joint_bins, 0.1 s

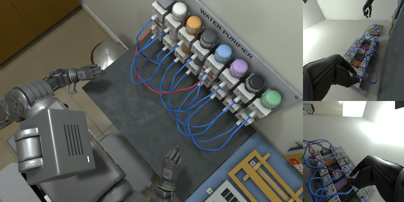R joints -51 22 3 129 -22 32 15, 314 -175 234, 90 25 -37, 20 50 84, 0, tips 13 30 105, 13 48 105, 6 36 63, -8 34 55, -18 33 50. L joints -42 26 12 99 -24 51 18, 323 297 122, 87 -20 -44, -24 62 -75, 0, tips 13 -31 105, 14 -48 105, 5 -37 62, -8 -34 55, -18 -32 50. Torso joints 876. Base. Camera 183 -177 1286, 17 19 -97, 74 -67 0

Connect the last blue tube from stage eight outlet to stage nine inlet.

123 128 131 132 129 129 129 53 128 126 128 128 130 128 128 128 128 128 128 128 128 128 128 124 129 131 132 129 128 129 53 128 130 128 128 126 128 128 128 128 128 128 128 128 128 128 128 128 128 128
